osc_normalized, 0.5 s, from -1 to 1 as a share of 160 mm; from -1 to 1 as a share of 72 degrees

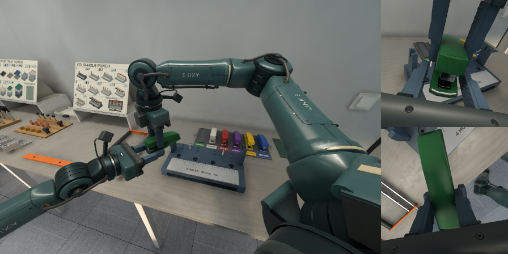R 443 -107 1074, -1 1 -100, -97 -26 0, 30. L 441 -99 1044, 26 -95 -19, -96 -26 1, 48. Base. Camera 107 -44 1344, 72 -41 -55, -49 -87 0

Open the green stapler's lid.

[0.000, 0.002, 0.003, -0.006, -0.001, 0.000, 0.53, 0.001, -0.002, 0.000, 0.000, 0.000, 0.000, 0.61, 0.000, 0.000, 0.000]
